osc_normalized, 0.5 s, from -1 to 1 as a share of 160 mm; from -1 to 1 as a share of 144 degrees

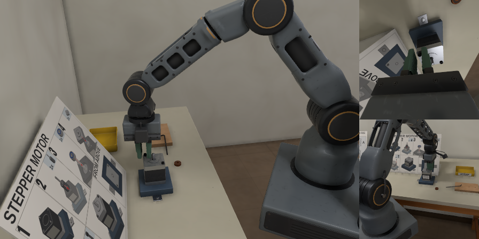R 513 158 101, -1 0 -100, -89 -46 0, 14. Base. Camera 138 733 560, 37 -80 -47, -91 -42 -1

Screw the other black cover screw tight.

[0.001, 0.000, -0.002, 0.000, -0.001, 0.447, 0.70, 0.000, 0.000, 0.000]
